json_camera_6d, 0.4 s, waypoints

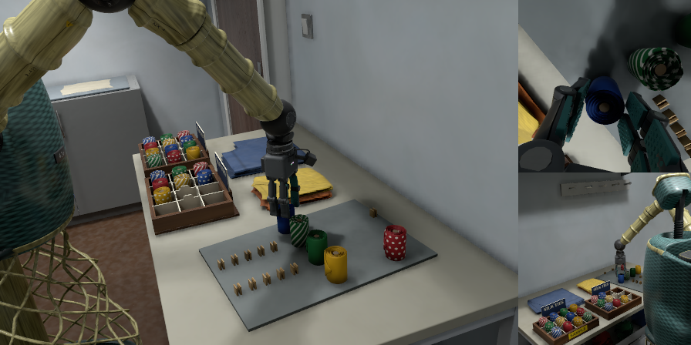R 65 82 1143, 9 91 40, -47 40 -79, 48. Base. Camera 630, -9 -91 -41
{"arm": {"position": [0.065, 0.082, 1.143], "rotation": [0.879, 0.113, -0.463, -0.466, 0.398, -0.790], "gripper": 0.048}, "base": [0.000, 0.000, 0.000]}

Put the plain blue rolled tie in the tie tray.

{"arm": {"position": [0.054, 0.057, 1.137], "rotation": [0.883, 0.108, -0.456, -0.458, 0.400, -0.794], "gripper": 0.044}, "base": [0.001, 0.000, 0.000]}
